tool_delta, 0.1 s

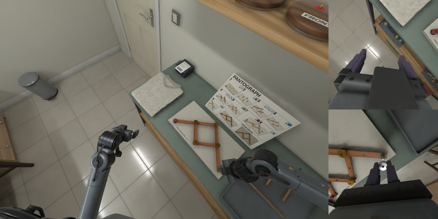R 321 749 -6, 0 100 0, 15 0 -99, 22. L -207 703 201, 9 88 46, 98 2 -22, 94. Base. Camera 860, 0 90 43, 100 0 0

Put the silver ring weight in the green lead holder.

R501500504500500500491 L500500500 B500500500
